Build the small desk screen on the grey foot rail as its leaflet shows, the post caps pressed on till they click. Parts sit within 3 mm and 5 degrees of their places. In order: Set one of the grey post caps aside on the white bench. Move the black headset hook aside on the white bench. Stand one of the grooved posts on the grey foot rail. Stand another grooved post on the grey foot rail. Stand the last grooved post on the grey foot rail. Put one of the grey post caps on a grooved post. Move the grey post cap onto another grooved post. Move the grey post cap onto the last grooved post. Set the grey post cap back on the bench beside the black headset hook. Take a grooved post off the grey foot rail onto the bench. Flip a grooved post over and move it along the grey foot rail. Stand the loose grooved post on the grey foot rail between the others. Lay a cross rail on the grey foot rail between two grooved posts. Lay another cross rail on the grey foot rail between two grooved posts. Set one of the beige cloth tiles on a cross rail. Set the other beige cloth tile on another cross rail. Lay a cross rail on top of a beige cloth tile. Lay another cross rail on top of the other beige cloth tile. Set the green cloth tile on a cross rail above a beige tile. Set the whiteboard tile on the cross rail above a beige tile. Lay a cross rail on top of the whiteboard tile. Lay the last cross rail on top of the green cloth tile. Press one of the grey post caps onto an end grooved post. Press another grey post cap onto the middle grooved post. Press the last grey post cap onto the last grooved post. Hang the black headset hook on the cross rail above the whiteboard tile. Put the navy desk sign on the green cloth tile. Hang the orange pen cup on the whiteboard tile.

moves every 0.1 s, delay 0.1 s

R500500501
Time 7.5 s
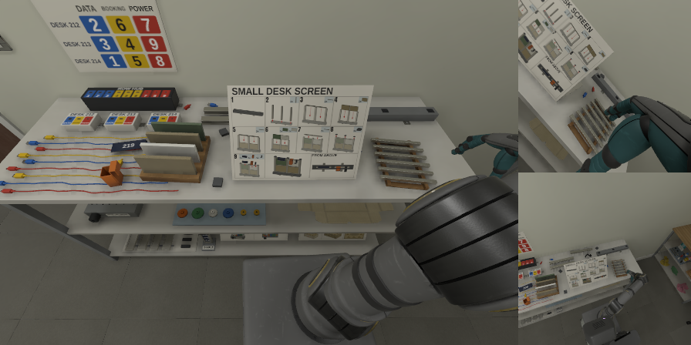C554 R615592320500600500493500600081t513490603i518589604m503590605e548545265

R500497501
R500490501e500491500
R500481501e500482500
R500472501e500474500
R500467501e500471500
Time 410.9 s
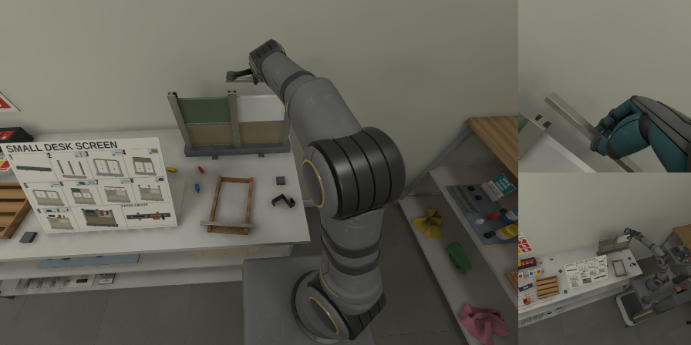C554 R501591404490592539500461592008t512528605i518548606m504550605e529550286

hold
hold
hold
hold
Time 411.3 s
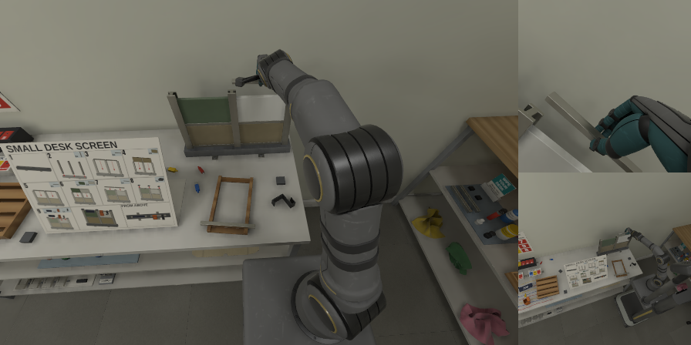C554 R504594406490590541500458591008t512528605i518548606m504550605e529551287

R502506499501501502500
R502511499502501504500
R502514499502501504500
R501514499
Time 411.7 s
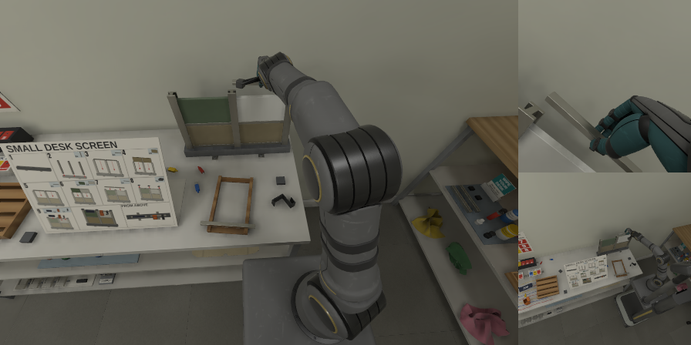C554 R504595406489590542501458591008t512528605i518548606m504550605e529551287

R503510500501501501500
R505508500501500499500
R505507501501500496500
R503507500500500494500
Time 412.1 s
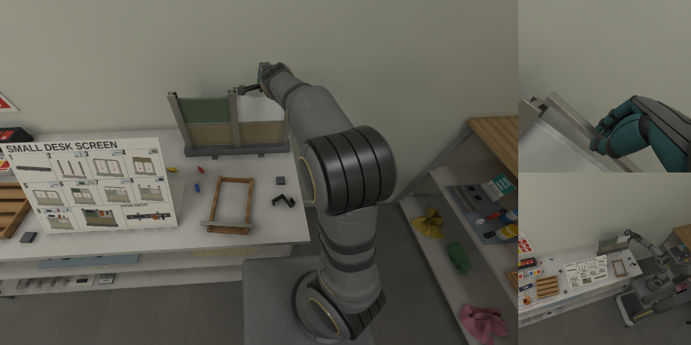C554 R505599406488589544502456590008t512528605i518548606m504550605e527551287

R500506498500500494500
R499504495
R500502495498500497500
R500500497495500498500
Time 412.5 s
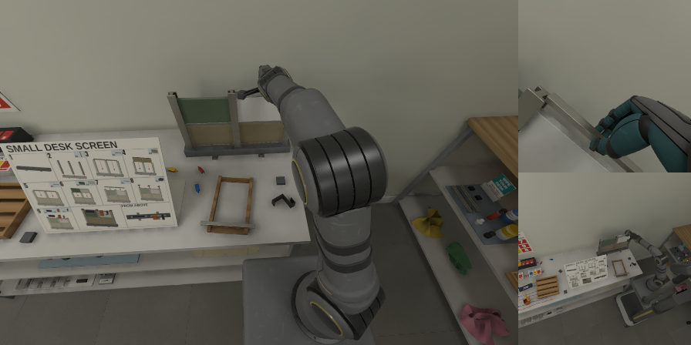C554 R505601405493590544499456590008t512528605i518548606m504550605e525551286

R501500500490500498500
R500500503486500499500
R500500503484500499500
R500500504482500499500
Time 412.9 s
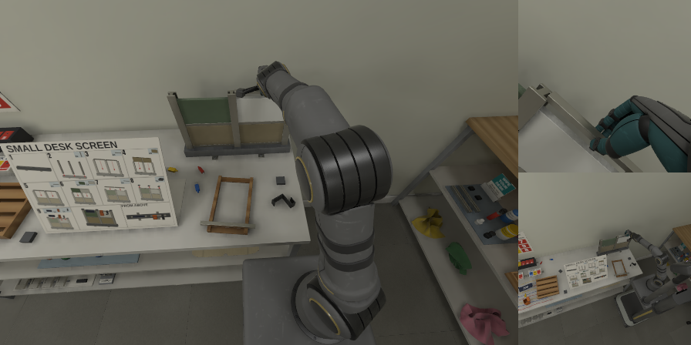C554 R505601405495594535499465594008t512528605i518548606m504550605e528552290

R500500504482500499500
R500500504482500500500
R499500503483499500500
R500500503484499500500
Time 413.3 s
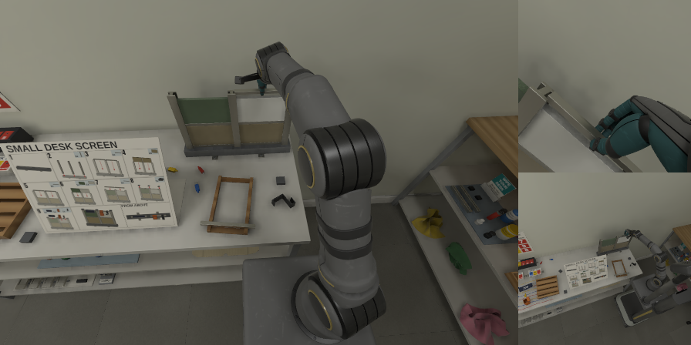C554 R505602405496599516499484599008t512528605i518548606m504550605e528555297

R500501504488499500500
R500502505491500500500
R500502504
hold
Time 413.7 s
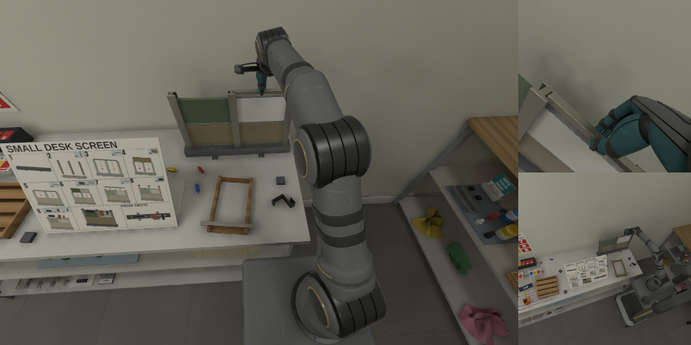C554 R504602406496600503498497600008t512528605i518548606m504550605e528559302

hold
R501500500
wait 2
R501502500
R501504500500500499500
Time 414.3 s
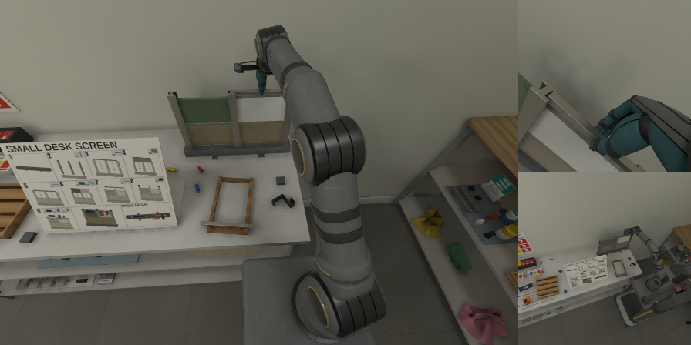C554 R504603406496600502498498600008t512528605i518548606m504550605e528560303

R501506500
R501507500
hold
hold
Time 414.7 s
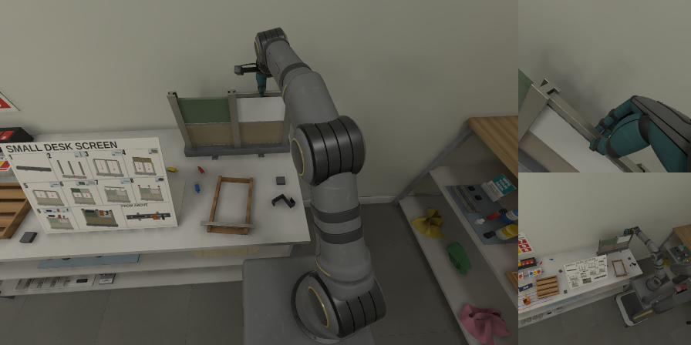C554 R504605406497600502498498600008t512528605i518548606m504550605e528560303

hold
hold
Rt501506498i500495498m500498499
R501500500499500500500t500502500i500498500m500499500
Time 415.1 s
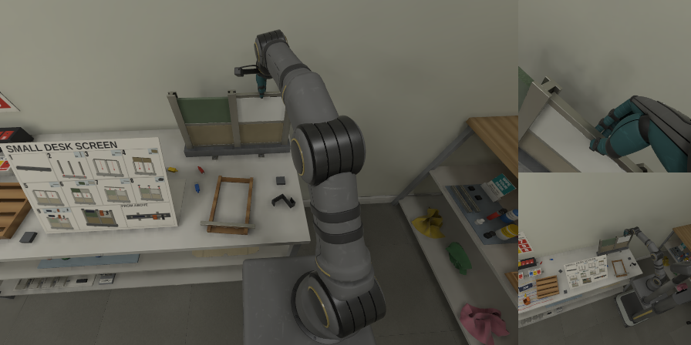C554 R504605406497600502498498600008t512528605i518548606m504550605e528560303

Rt500499500i500501500m500501500
Rt500499500i500502500m500502500
Rt500498500i500502500m500502500
Rt500498500i500503500m500503500
